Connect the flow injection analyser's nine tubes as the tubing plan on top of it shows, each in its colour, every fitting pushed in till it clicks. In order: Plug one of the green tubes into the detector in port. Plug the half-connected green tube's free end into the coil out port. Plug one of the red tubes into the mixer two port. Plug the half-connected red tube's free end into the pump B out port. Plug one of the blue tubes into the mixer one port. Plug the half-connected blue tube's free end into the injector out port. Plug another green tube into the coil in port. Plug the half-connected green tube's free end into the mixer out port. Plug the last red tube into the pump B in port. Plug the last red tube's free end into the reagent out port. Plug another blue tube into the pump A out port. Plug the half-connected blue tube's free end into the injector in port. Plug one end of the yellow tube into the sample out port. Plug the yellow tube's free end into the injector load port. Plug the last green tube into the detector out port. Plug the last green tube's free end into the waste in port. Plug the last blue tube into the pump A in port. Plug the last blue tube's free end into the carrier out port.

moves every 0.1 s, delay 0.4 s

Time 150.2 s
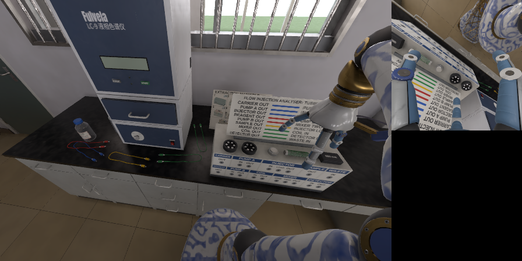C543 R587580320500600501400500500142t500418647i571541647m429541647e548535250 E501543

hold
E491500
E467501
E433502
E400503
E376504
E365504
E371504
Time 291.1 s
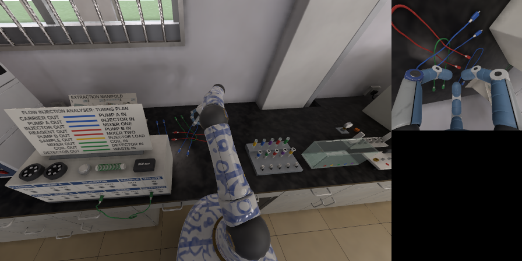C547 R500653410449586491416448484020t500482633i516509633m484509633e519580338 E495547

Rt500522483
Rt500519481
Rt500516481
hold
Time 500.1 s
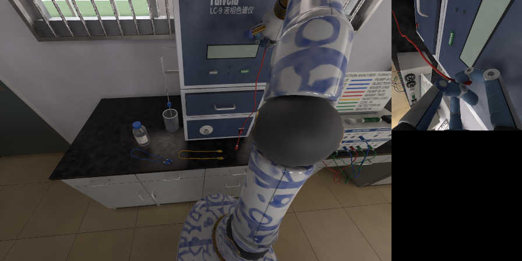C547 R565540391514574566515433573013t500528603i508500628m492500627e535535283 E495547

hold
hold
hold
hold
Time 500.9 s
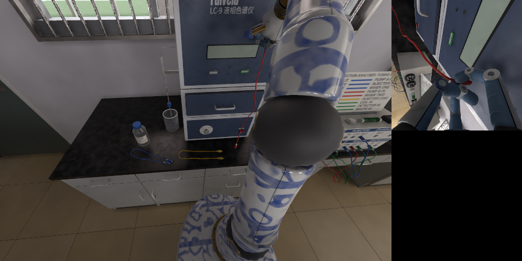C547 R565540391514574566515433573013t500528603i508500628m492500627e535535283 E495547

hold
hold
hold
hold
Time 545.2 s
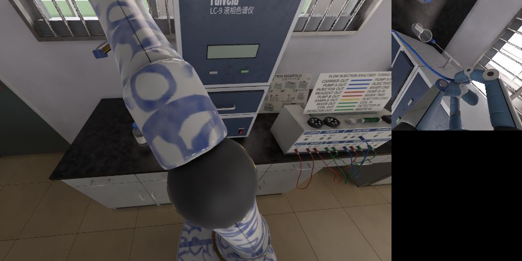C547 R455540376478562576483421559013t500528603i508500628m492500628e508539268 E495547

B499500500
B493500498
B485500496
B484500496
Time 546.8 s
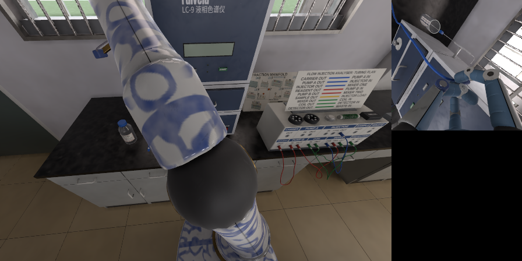C547 R455540376478562576483421559013t500528603i508500628m492500628e505539268 E495547

B497468500
B498478500
B499490500
hold
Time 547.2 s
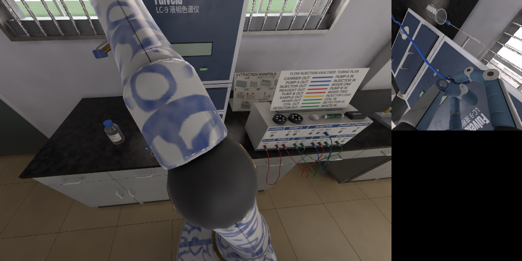C547 R455540376478562576483421559013t500528603i508500628m492500628e506539268 E495547

hold
hold
hold
hold
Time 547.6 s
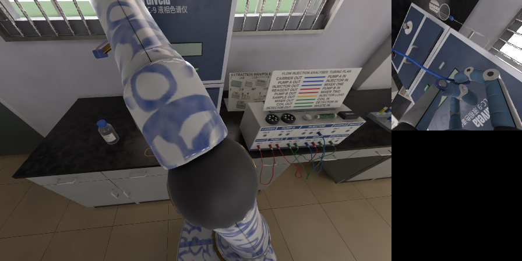C547 R455540376478562576483421559013t500528603i508500628m492500628e508539268 E495547

hold
R512500503499501500500
R526500507498503500500
R538499511496504499500
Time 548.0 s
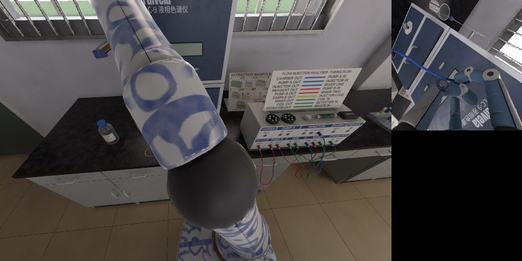C547 R455540376478562576483421559013t500528603i508500628m492500628e508539268 E495547

R546499513495505499500
R550500514495506499500
R553500514496506499500
R553500514496506499500
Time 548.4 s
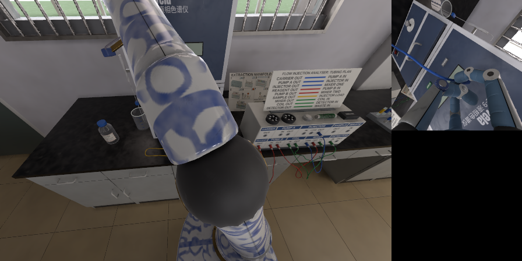C547 R462540378480563575484422561013t500528603i508500628m492500628e510538269 E495547

R554500514496507499500
R554499514497507499500e505500508
R552499513499508499500
R552500512500509499500
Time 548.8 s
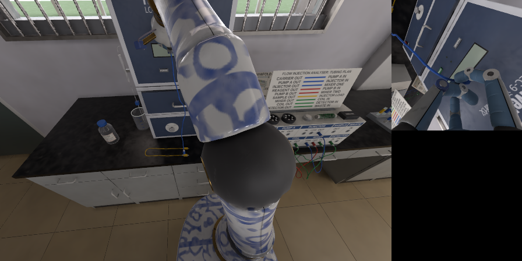C547 R484540384486568572488427567013t500528603i508500628m492500628e517536272 E495547

R553500512501509499500
R554499512502509499500
R552499512503509500500
R550500512503509500500
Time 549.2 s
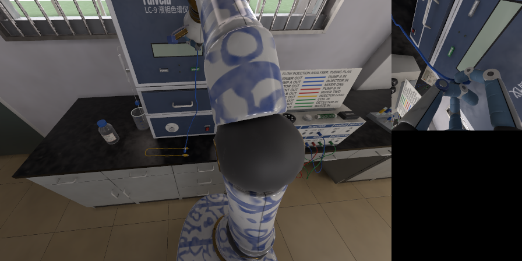C547 R507540390495571571495429570013t500528603i508500628m492500628e521536276 E495547

R548500512502509500500
R539499509502508499500
R529499507502506499500
R515499503
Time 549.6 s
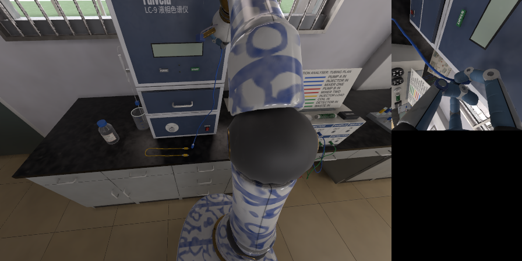C547 R530540396504569573504427569013t500528603i508500628m492500628e525535278 E495547

hold
hold
R500500500
hold
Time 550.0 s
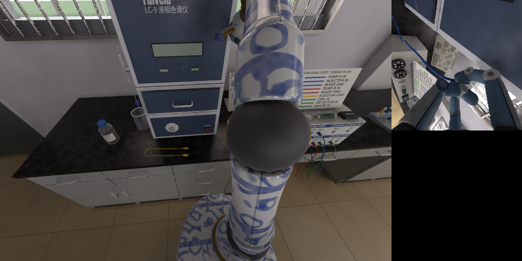C547 R545540399511567573510426566013t500528603i508500628m492500628e526536282 E495547

hold
hold
hold
hold
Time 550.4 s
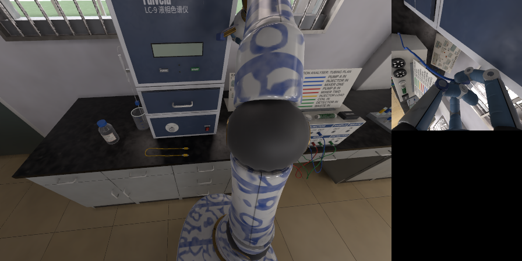C547 R545540399512567574510425566013t500528603i508500628m492500628e526536282 E495547

hold
hold
hold
hold
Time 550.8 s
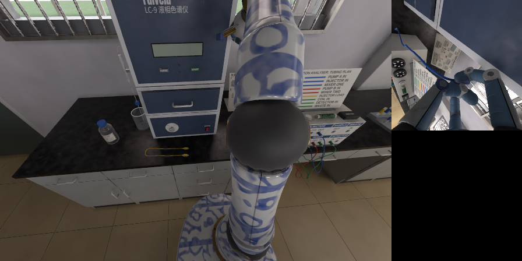C547 R545540399512567574510425566013t500528603i508500628m492500628e526536282 E495547

hold
hold
hold
hold
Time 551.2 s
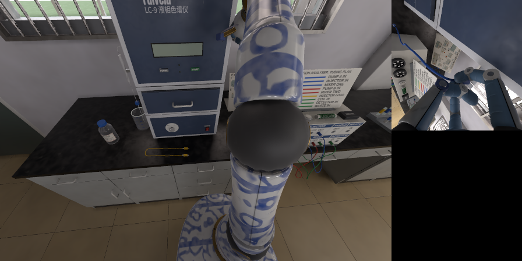C547 R545540399512567574510425566013t500528603i508500628m492500628e526536282 E495547

hold
hold
hold
hold
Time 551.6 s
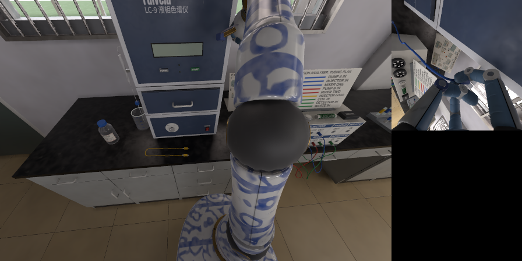C547 R545540399512567574510425566013t500528603i508500628m492500628e526536282 E495547

hold
hold
hold
hold
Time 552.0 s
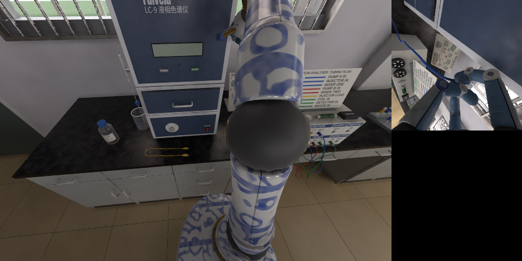C547 R545540399512567574510425566013t500528603i508500628m492500628e526536282 E495547

hold
hold
hold
hold
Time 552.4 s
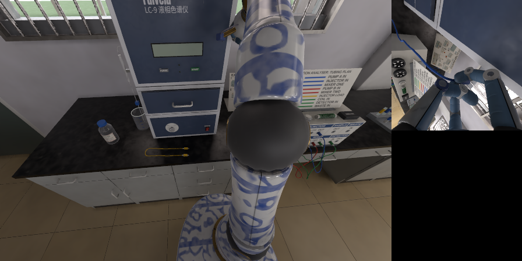C547 R545540399512567574510425566013t500528603i508500628m492500628e526536282 E495547

hold
hold
hold
hold
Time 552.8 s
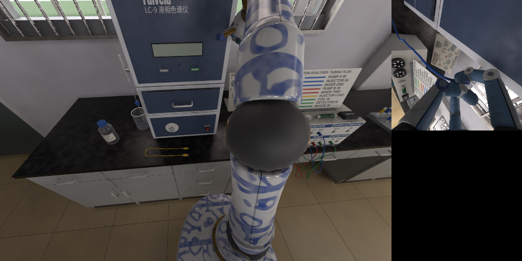C547 R545540399512567574510425566013t500528603i508500628m492500628e526536282 E495547

hold
hold
hold
hold
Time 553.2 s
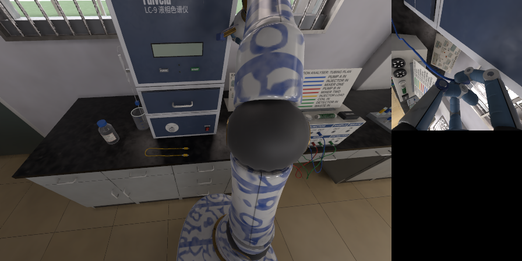C547 R545540399512567574510425566013t500528603i508500628m492500628e526536282 E495547

hold
hold
hold
hold
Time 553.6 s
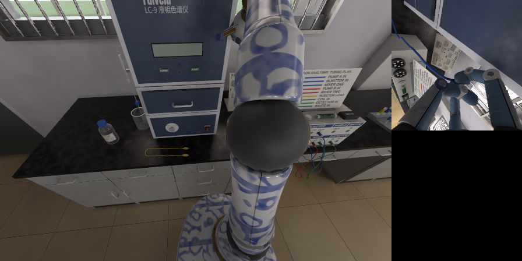C547 R545540399512567574510425566013t500528603i508500628m492500628e526536282 E495547

hold
hold
hold
hold
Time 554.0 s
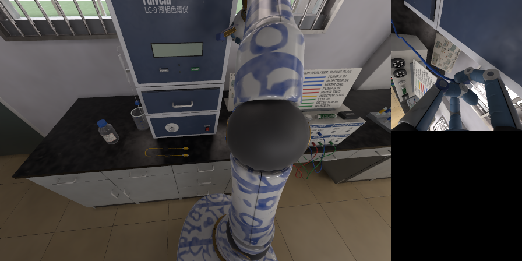C547 R545540399512567574510425566013t500528603i508500628m492500628e526536282 E495547

hold
hold
hold
hold
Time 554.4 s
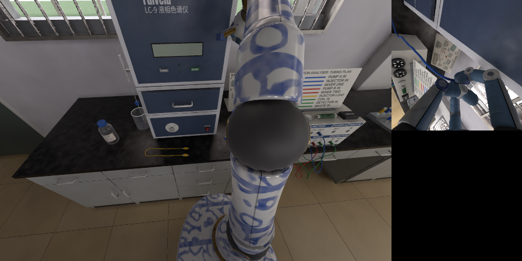C547 R545540399512567574510425566013t500528603i508500628m492500628e526536282 E495547

hold
hold
hold
hold
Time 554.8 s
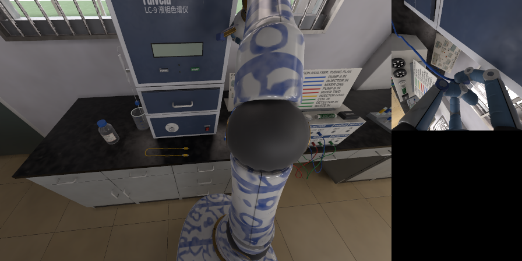C547 R545540399512567574510425566013t500528603i508500628m492500628e526536282 E495547

hold
hold
hold
hold
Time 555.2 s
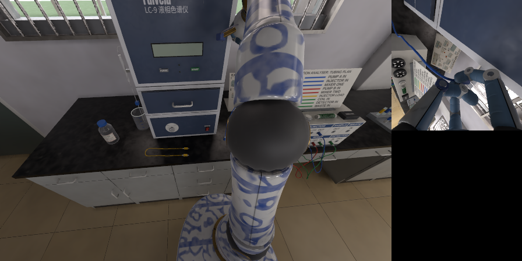C547 R545540399512567574510425566013t500528603i508500628m492500628e526536282 E495547

hold
hold
hold
hold
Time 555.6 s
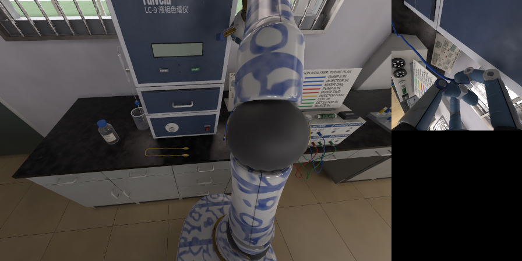C547 R545540399512567574510425566013t500528603i508500628m492500628e526536282 E495547

hold
hold
hold
hold
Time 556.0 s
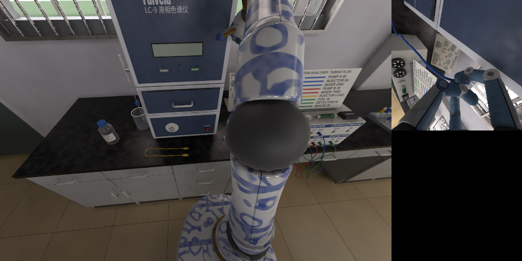C547 R545540399512567574510425566013t500528603i508500628m492500628e526536282 E495547

hold
hold
hold
hold
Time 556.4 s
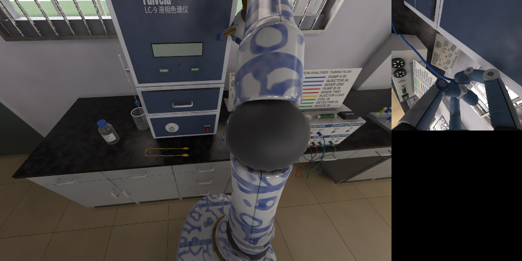C547 R545540399512567574510425566013t500528603i508500628m492500628e526536282 E495547

hold
hold
hold
hold
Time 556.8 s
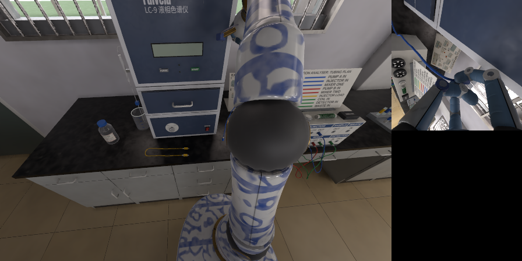C547 R545540399512567574510425566013t500528603i508500628m492500628e526536282 E495547

hold
hold
hold
R503505505502504500500e493501500
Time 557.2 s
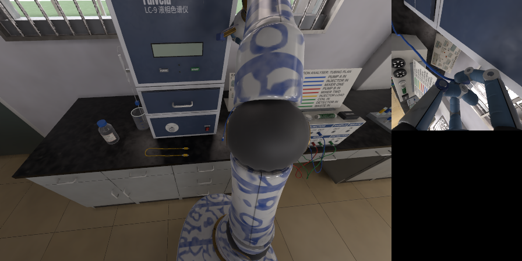C547 R545540399512567574510425566013t500528603i508500628m492500628e526536282 E495547

R506511509504507499500e490502499
R506514511505508499500
R506516509504507499500
R506519508503505499500
R505522506502504499500
